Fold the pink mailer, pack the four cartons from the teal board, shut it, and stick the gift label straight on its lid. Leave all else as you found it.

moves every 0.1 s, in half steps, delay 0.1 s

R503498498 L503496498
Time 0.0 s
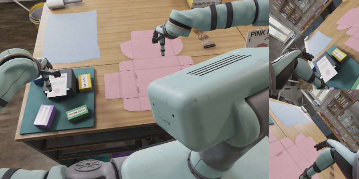C558 R525634389500600500473500596081t513490603i518589604m503590605e605574356 L425633346500600500527500404081t513510603i518411604m503411605e402602256

B495498497
B483494488
B469488478
B458484470
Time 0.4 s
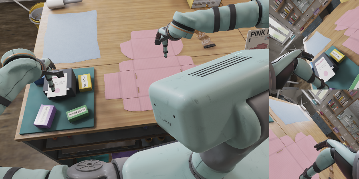C558 R530635387501600499476501597081t513490603i518589604m503590605e608574352 L429634346501600499524499403081t513510603i518411604m503411605e404602255

B454483467
B457484469
B466487476
B480493486
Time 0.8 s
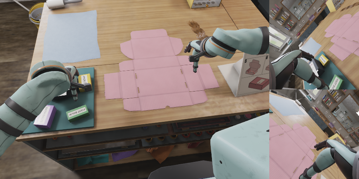C558 R557633367499600500485499599081t513490603i518589604m503590605e628574329 L452632335499600500515501401081t513510603i518411604m503411605e416601251

hold
hold
hold
hold
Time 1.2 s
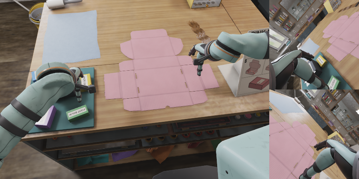C558 R558635367500600499487501599081t513490603i518589604m503590605e633574323 L453634337500600499514499401081t513510603i518411604m503411605e419602250

hold
hold
R502496499
hold
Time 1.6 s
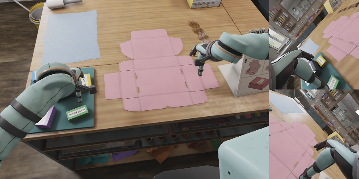C558 R559634365500600500486500599081t513490603i518589604m503590605e633574322 L454633335500600500514500401081t513510603i518411604m503411605e419602250

hold
hold
R505502496 L503502495e501498502
R503516498e499522508 L503516498e503496500
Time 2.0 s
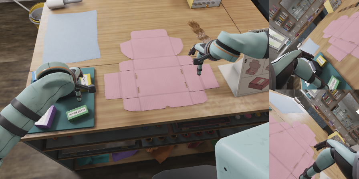C558 R558634366500600500486500599081t513490603i518589604m503590605e633574322 L454634336500600500514500401081t513510603i518411604m503411605e418602250

R502530499e500536513 L502528499e503502500
R501532502e501538512 L500530500e504508499
R503516500e502524506 L502516499e504504499
R503502495 L503500495e503500500
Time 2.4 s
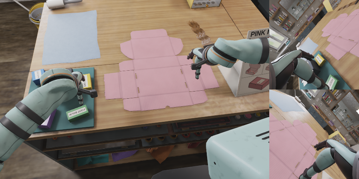C558 R558641366500600499487501599081t513490603i518589604m503590605e633580324 L454640336500600499514499401081t513510603i518411604m503411605e419601249

R502490493 Le500498500
hold
hold
hold
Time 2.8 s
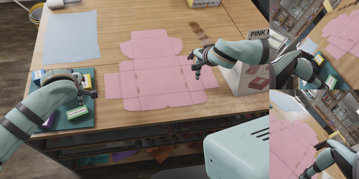C558 R558640365500600500486500599081t513490603i518589604m503590605e633581324 L454639335500600500514500401081t513510603i518411604m503411605e419600248

hold
Li499500500m500511500
Li497500500m500533492
Li496500500m501548473
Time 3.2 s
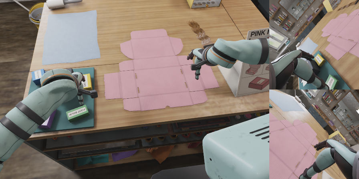C558 R558641366500600500486500599081t513490603i518589604m503590605e633581324 L454640336500600500514500401081t513510603i517411604m503416605e419601248

Li496500500m502541461
Lm502522465
Lm501507480
hold
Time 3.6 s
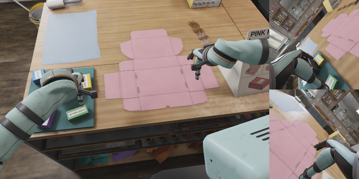C558 R558640366500600500486500599081t513490603i518589604m503590605e633581324 L454640336500600500514500401061t513510603i513412604m505462567e419601248

hold
Lm500500499
Ri499500500m500489500
Ri497500500m500467492
Ri496500500m501452473
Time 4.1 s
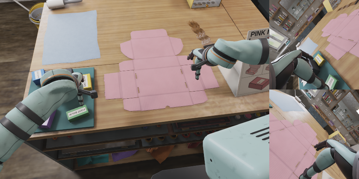C558 R558640366500600500486500599081t513490603i517589604m503584605e633581324 L454640336500600500514500401060t513511603i513412604m505463563e419601248

Ri496500500m502459461
Rm502478465
Rm501493480
hold
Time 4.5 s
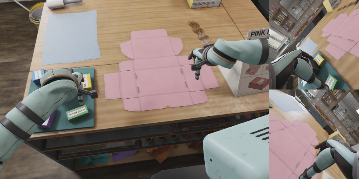C558 R558640366500600500486500599061t513490603i513588604m505538567e633581324 L454640336500600500514500401060t513511603i513412604m505463563e419601248

hold
Rm500500499
R498500494498502504500
R489504489491504512500
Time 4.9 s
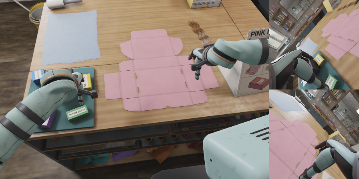C558 R558640366500600500487500599060t513490603i513588604m505537563e633581324 L454640336500600500514500401060t513511603i513412604m505463563e419601248

R476508483485506520500e499510506
R466512476478508530500e498512507
R455514469471512541500e502520509
R443510463461518548500e501526512
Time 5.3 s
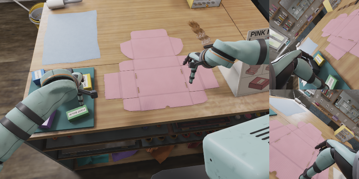C558 R551643361482597486491513599060t513489603i513588604m505537563e633583325 L454640336500600500514500401060t513511603i513412604m505463563e419601248

R434502458453526557500e500530513
R425488457442532566500e500532513
R421472460431540571500e503536513
R421454470422548576500e501540514
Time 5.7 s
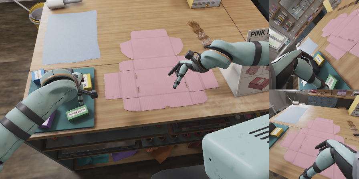C558 R534642351439569461498548587060t513489603i513588604m505537563e633588328 L454640336500600500514500401060t513511603i513412604m505463563e419601248

R426438487410554580500e507544512
R439424510399562584500e507550512
R457416539389568585500e507558512
R481420570380572586500e510560510
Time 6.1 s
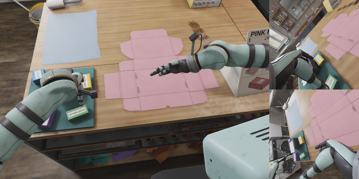C558 R518626351403494475485592537060t513489603i513588604m505537563e633596330 L454640336500600500514500401060t513511603i513412604m505463563e419601248

R509436599373574587500e511558507
R538460620367576589500
R563482629367576589500
R576486623375576590500e504536502
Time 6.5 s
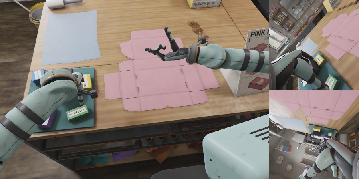C558 R521613377433454558431567472060t513489603i513588604m505537563e635607332 L454640336500600500514500401060t513511603i513412604m505463563e419601248

R580482602387572589500e494506502
R582488578395570587500e490490503
R583502557402570582500e491484502
R581518536411570575500e491482502
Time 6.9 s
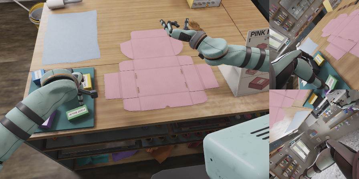C558 R540613400494506600401490494060t513489603i513588604m505537563e635610332 L454640336500600500514500401060t513511603i513412604m505463563e419601248

R578524518420570563500e488474501
R574528500428568551500e492470499
R569528484438566541500e489466499
R563528474446562532500e493474498
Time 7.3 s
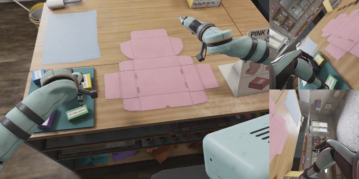C558 R557621403524564573425465556060t513489603i513588604m505537563e634605332 L454640336500600500514500401060t513511603i513412604m505463563e419601248

R561536468449558522500e490482500
R560548463451552513500e493488501
R557552463457546506500
R551546465461540502500
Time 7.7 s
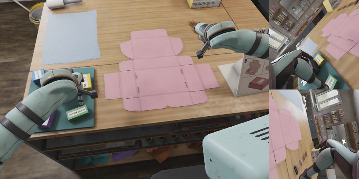C558 R570632395536588532459484590060t513489603i513588604m505537563e633600331 L454640336500600500514500401060t513511603i513412604m505463563e419601248

R541534465468534497500
R534526469475526497500e492502503
R526516475480520498500e497508502
R518510481486514498500
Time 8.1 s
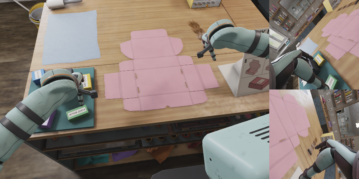C558 R579640388541591503481505598060t513489603i513588604m505537563e633600331 L454640336500600500514500401060t513511603i513412604m505463563e419601248

R510504490492508499500
hold
hold
R502498496
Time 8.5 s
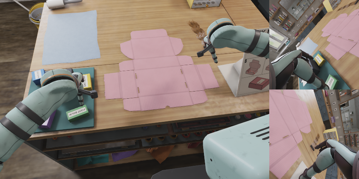C558 R580641386542591496486511598060t513489603i513588604m505537563e633600331 L454640336500600500514500401060t513511603i513412604m505463563e419601248

hold
R505498503t500505501i500494501 L512498519498500504500t500495501i500506501
R511500514500500497500t500509500i500489495 L534500557495500514500t500491500i500511495
R513508523t500512496i500488492 L551502585495502519500t500488495i500512492
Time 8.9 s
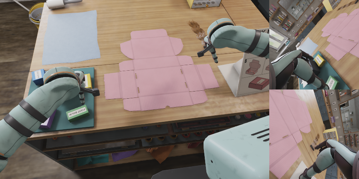C558 R581641387542591496486510599056t513492604i513584605m505537563e633600331 L455640339498600499514499401056t513508604i513416605m505463563e419604252

R514512525500500497500t500513489i500491489 L557504590494502522500t500487489i500509489
R516512520500500497500t500512487i500493488 L557506582494502522500t500488487i500507488
R515514516502500496500t500509497i500496500m500500499 L552508573494502522500t500492497i500504499m500500499
R511516514502498496500t500499499i500500498m500499500 L547512567496500521500t500500499i500500498m500500499
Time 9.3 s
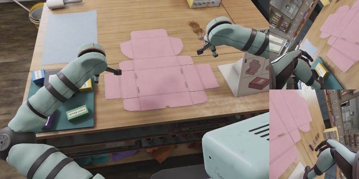C558 R583645393544590496487511598033t513508594i513570594m505537563e632602332 L466642359483598492513495401033t513492594i513430594m505463563e427616281

R510518515t500502498i500500499m500499500 L542516564498500520500t500498498i500500499m500501500
R507522515500500497500t500507498i501492496m500500499 L537520560498502520500t500493498i501508497m500500499
R507524515t500499498i500500498m500501500 L532522557496502518500t500501498i500500498m500500501
R504526515502500499500t500500498i500501500 L525524549496502518500t500500499i500500499
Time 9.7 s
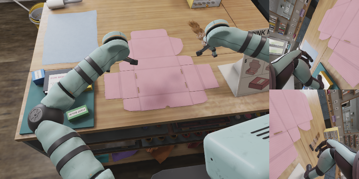C558 R585650397547588496486511598027t513512593i513566593m505536562e631606333 L473646373469594488513492401027t513488593i513433593m505464562e440619299

R501526512i499503499m500500501 L520526542498502517500t500502498m500500501
R500528510502500499500t500500498 L514528535497502515500
R500532510 L508530529498500514500
R499536508502498499500 L504536525499500511500
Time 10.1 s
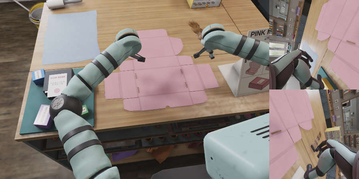C558 R586657400547588497487511599030t513510591i513569592m505537563e629610334 L477652382458589485513489401030t513490591i513431592m505463563e451621308

R499540508 L500542520
R499546508500500500500 L498552517
R498550507 L495562514
R499554506 L497570510
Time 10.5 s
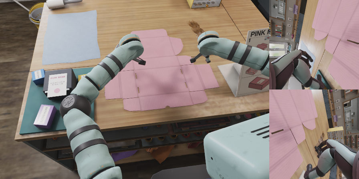C558 R585667402548588497486511598030t513510591i513569591m505537563e627615335 L477663387455588484514489402030t513490591i513431592m505463563e456626311

R499554506 L498574507
R501542504 L500558503
R500520500 L502526499
hold
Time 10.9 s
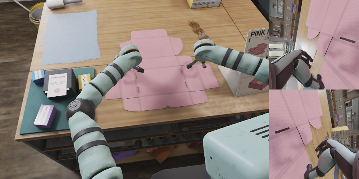C558 R585678404548588497486511598030t513510591i513569591m505537563e625622335 L476677389455588484514489402030t513490591i513431592m505463563e458634310

hold
hold
hold
hold
R502494496 L500494497
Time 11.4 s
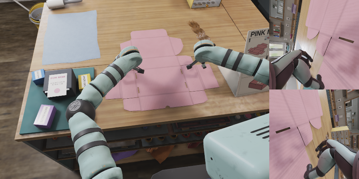C558 R585678404548588497486511598030t513510591i513569591m505537563e625622335 L476678389455588484514489402030t513490591i513431592m505463563e458634310

R502492496 L501492494
hold
hold
hold
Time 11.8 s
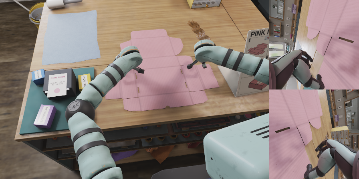C558 R585677404548588497486511598030t513510591i513569591m505537563e625622335 L476677389455588484514490401030t513490591i513431592m505463563e458634310

R500526497 L502528499
R500552497502500499500 L503554498
R501544494 L502544496
R500522490 L501522489
